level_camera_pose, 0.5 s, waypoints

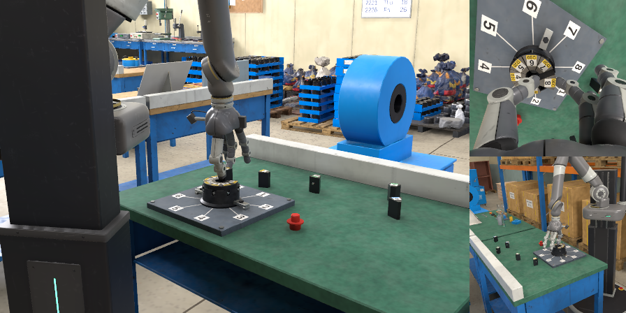R -29 407 1377, 3 100 8, 36 -9 93, 26, tips 0 -26 176, 30 96 176, 0 24 177, -30 96 176. Base. Camera 512, 0 26 96, 100 1 0
R493602594503600508536491593026t500500500i500500500m500500500r500500500 B500500500

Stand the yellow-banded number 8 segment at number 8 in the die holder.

R493605594503600508536491593012t500512496m500484494
